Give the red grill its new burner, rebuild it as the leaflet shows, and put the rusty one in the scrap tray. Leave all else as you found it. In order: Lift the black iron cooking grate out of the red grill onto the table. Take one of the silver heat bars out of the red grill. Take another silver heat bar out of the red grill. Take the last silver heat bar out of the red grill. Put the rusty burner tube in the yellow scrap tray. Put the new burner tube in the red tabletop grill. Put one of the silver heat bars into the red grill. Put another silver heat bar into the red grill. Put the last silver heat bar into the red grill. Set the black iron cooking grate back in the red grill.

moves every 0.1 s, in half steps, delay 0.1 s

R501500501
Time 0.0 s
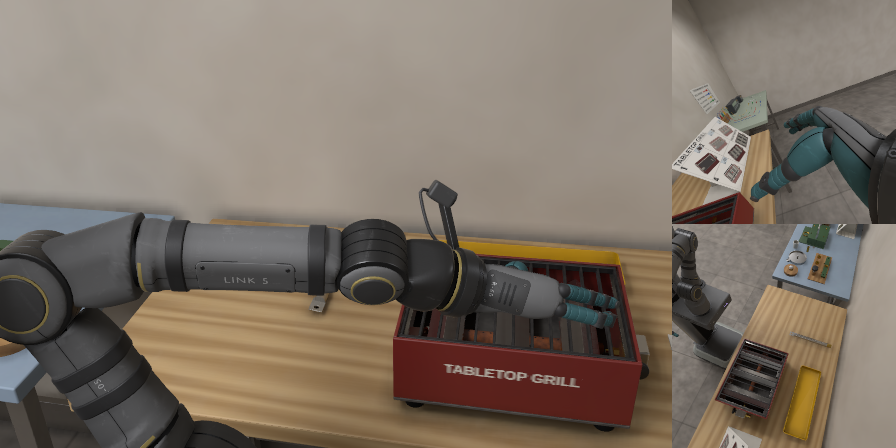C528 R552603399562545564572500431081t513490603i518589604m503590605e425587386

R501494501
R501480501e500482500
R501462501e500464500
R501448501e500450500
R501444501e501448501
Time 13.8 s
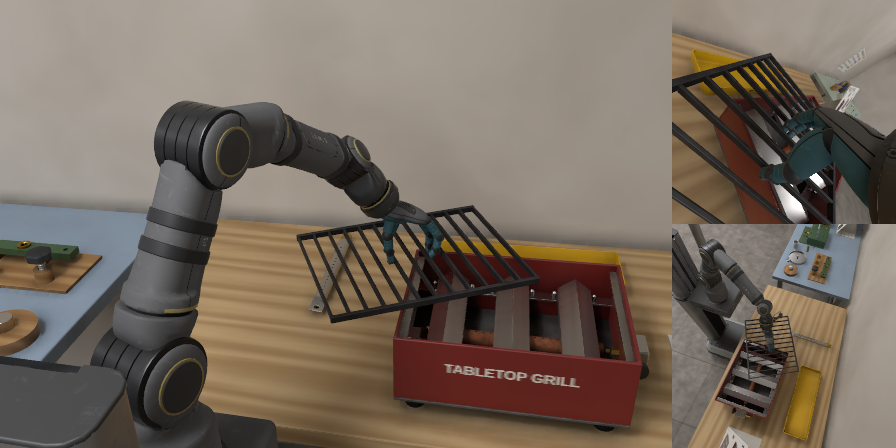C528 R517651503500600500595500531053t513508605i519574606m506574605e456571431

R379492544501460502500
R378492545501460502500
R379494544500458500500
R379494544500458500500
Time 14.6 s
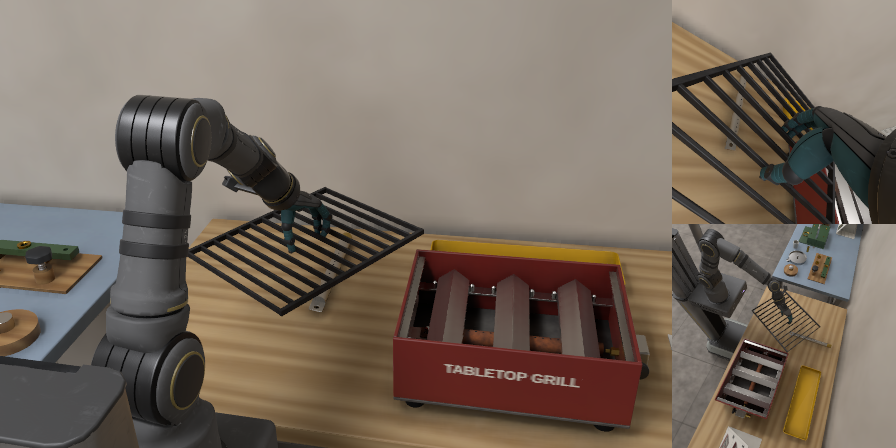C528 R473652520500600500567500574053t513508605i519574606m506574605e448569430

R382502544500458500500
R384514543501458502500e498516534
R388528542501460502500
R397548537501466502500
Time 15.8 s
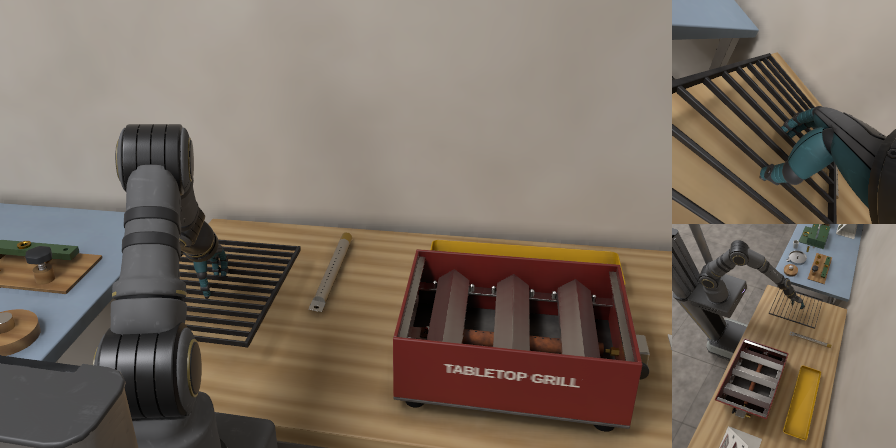C528 R431688537500600499523501597053t513508605i520574606m506574605e436588456

R505534496e476524515
R505522496e482518510
R503514497
hold
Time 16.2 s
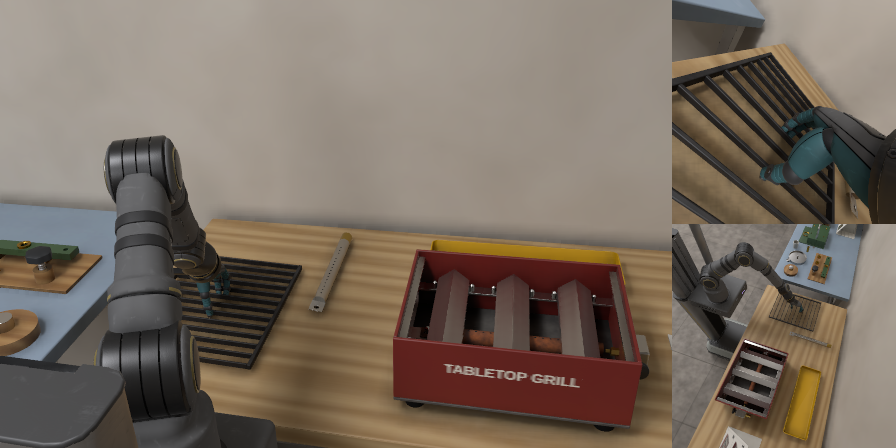C528 R431696537500600500524500597053t513508605i519574606m506574605e432592458

R503496497
hold
hold
hold
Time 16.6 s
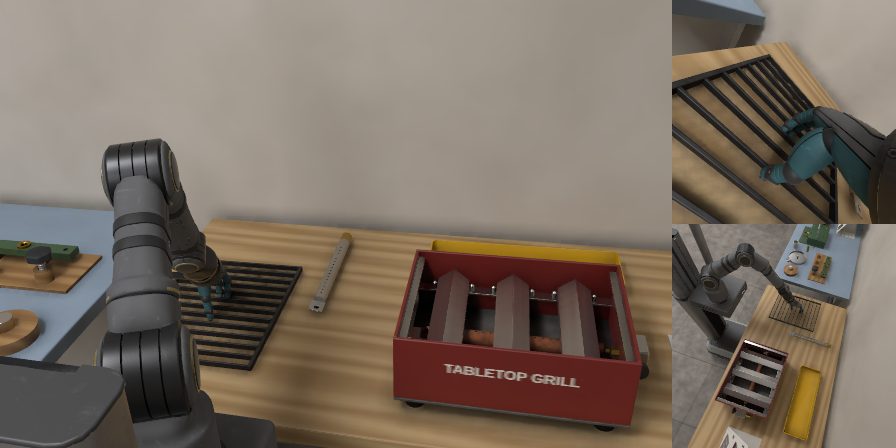C528 R431697537500600500524500597053t513508605i519574606m506574605e431592458

hold
hold
R505494496
R506494495
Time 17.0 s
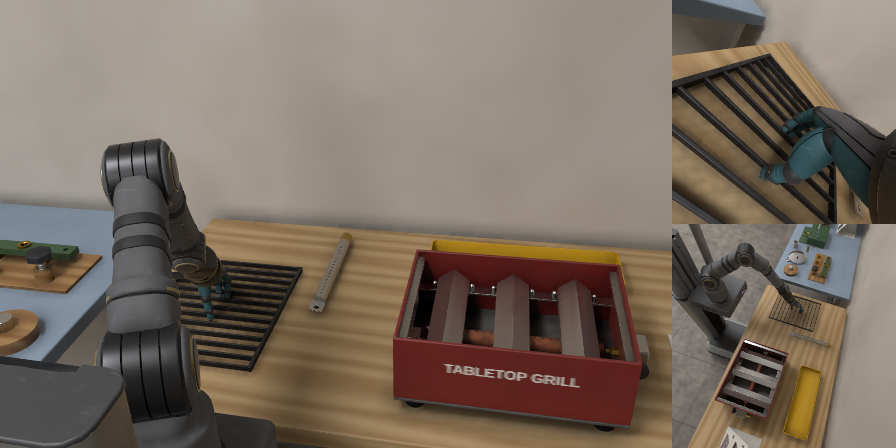C528 R431697537500600500524500597053t513508605i519574606m506574605e431592458

hold
hold
hold
R503500497t501523496i499489499m500488498
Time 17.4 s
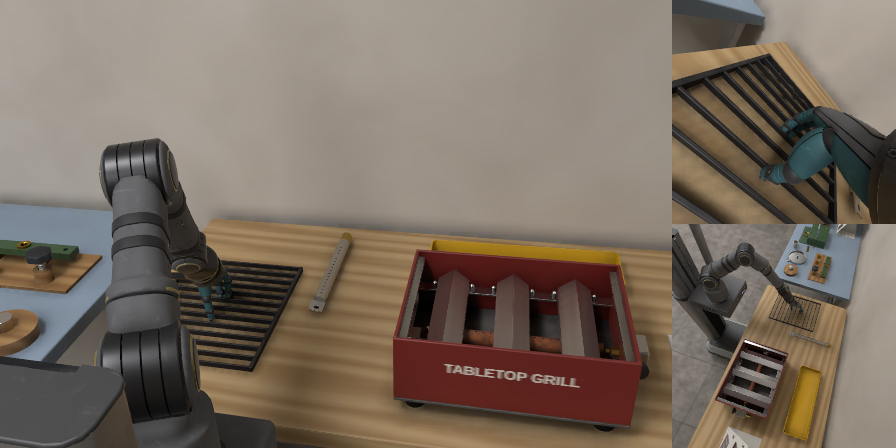C528 R432697537500600500524500597053t513508605i520574606m506574605e431592458

Rt500502500i500499500m500499500
Rt500499500i500501500m500501500
Rt500499500i500502500m500502500
Rt500499500i500502500m500502500
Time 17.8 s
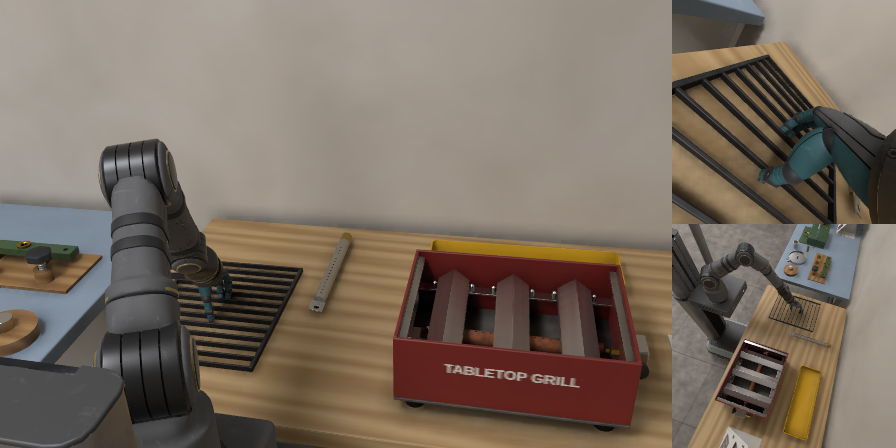C528 R432697537500600500524500597058t513505605i520575606m506575605e431592458

Rt500499500i500503500m500503500
Rt500492499i500508500m500508500
Rm499510500
R502500499t500495500i500503500m499509500
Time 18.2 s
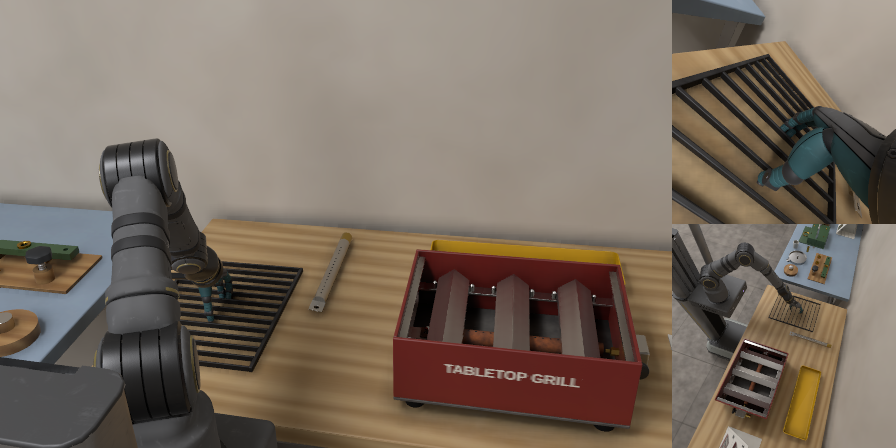C528 R432697537500600500524500597071t513500604i520583606m506582605e431592458

Rt500500501i500499500m499506500
Ri500497500
Rt500502500i500496500m500501500
hold
hold
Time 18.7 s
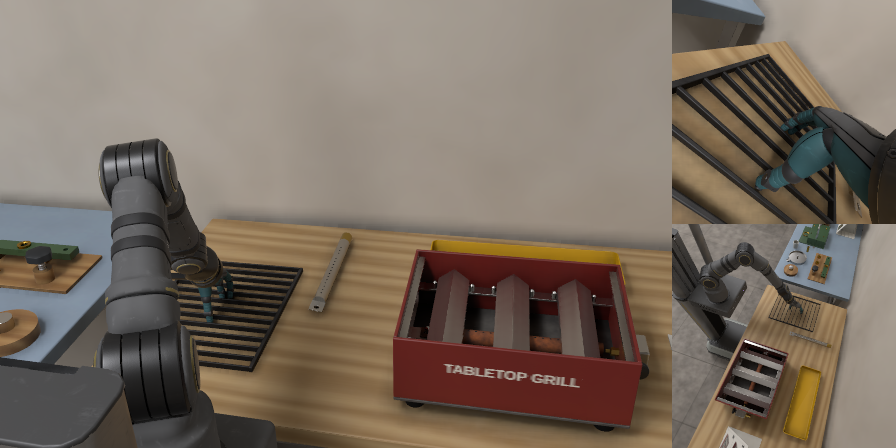C528 R432697537500600500524500597070t513500604i520579606m505586605e431592458

Rm500499500
hold
Rm500499500
Rm500498500
R501500502
Rm500498500
Rm500498500
hold
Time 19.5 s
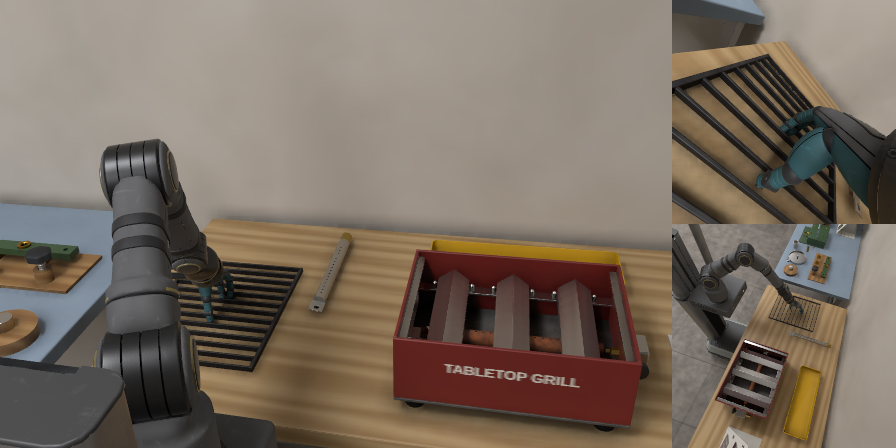C528 R432698537500600500524500597069t513500604i520579606m505584605e431592458

hold
R502482499
R506462498500502500500t500499500i500501500m500496500
R536446493503514503500m500495500
R569442485505526503500
R596444480507538505500
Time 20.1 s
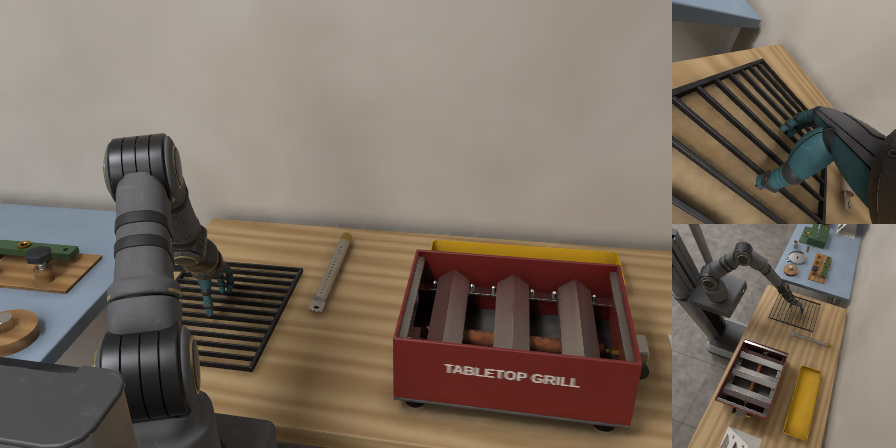C528 R435691536499600501528499596068t512499604i520579606m505580605e435587455

R605448478508542506500
R611452478508544506500
R611454478510542505500
R612454477510542505500
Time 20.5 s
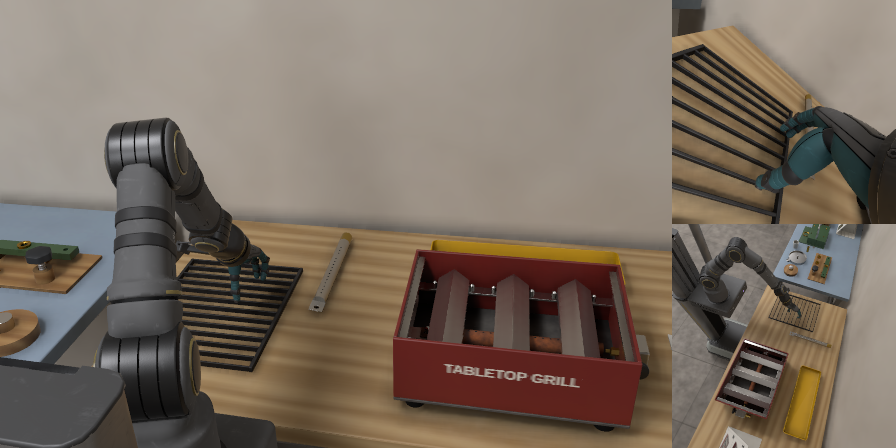C528 R454681532497600507552496585067t512499604i520579606m505579605e438580449

R609456477510542505500
R611456475508544506500
R608456472508544506500
R607454465508544506500
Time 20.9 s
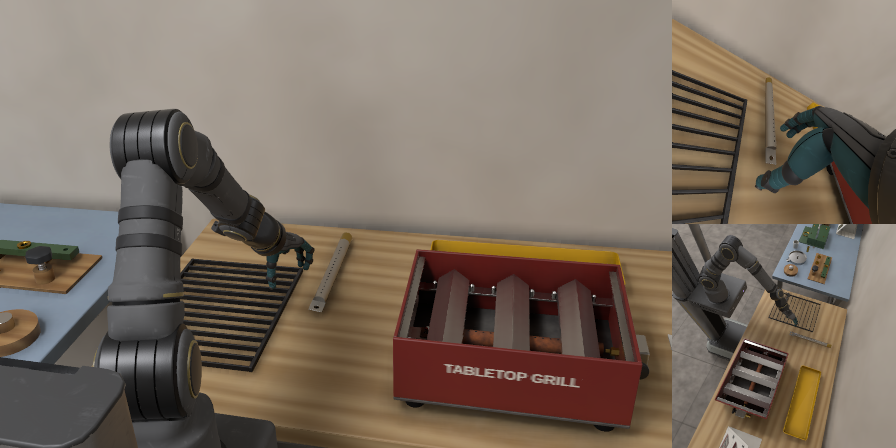C528 R474673528496599514573493568067t512499604i520579606m505579605e443577444

R606454461508544503500
R604454455508542503500
R601456452510542505500
R599454446508542506500
